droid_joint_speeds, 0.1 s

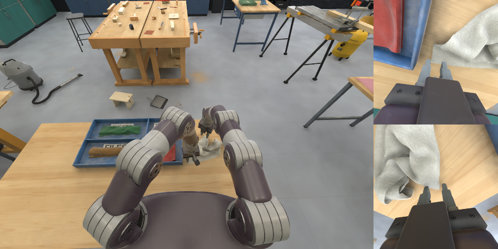R joints -7 80 8 49 0 43 -140, 587 -127 845, 0 0 -100, 54 84 0, 32. L joints -31 57 25 82 1 16 41, 406 -23 842, -1 0 -100, 18 -98 0, 26. Torso joints 821. Base. Head 0 52. Camera 19 -1 1689, 61 0 -79, 0 -100 0

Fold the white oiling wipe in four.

[-0.01, 0.16, 0.01, -0.10, -0.01, -0.11, 0.15, 0.66, 0.01, 0.22, -0.01, -0.18, 0.00, -0.02, 0.04, 0.72, 0.000, 0.000, 0.000, 0.00, 0.00, 0.00]
